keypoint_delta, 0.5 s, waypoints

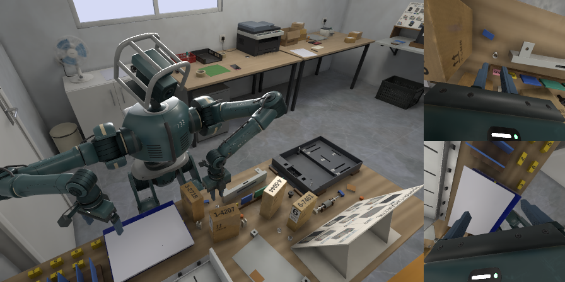R -368 686 445, 0 100 0, -95 0 32, 110. L 8 797 656, 1 100 -1, 86 -1 51, 28. Base. Camera 1673, -1 61 79, 100 2 0

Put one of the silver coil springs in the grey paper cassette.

R500499500 L501581504497501500497501500 B500500500
